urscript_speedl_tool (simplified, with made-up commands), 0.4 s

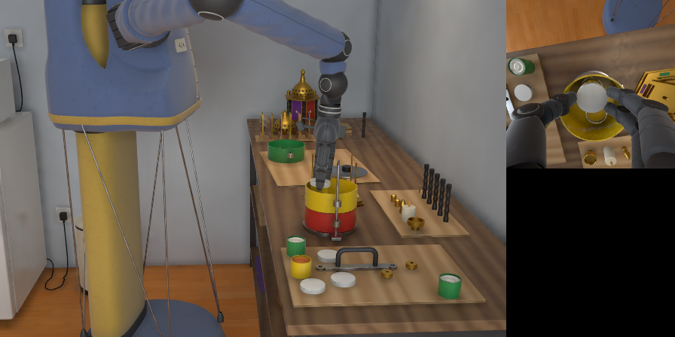R 188 530 1662, -9 100 0, 17 1 99, 48, tips 0 -35 177, 15 36 178, -15 35 178. Base. Camera 677, 0 29 96, 100 0 0

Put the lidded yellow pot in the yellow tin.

speedl(in_tool([-0.002, -0.002, 0.045, -0.01, 0.01, 0.00]), a=5)
rq_move(200)
set_thumb([0.000, 0.000, 0.000])
set_index([0.000, 0.000, 0.000])
set_middle([0.000, 0.000, 0.000])
set_base([0.000, 0.000, 0.000])
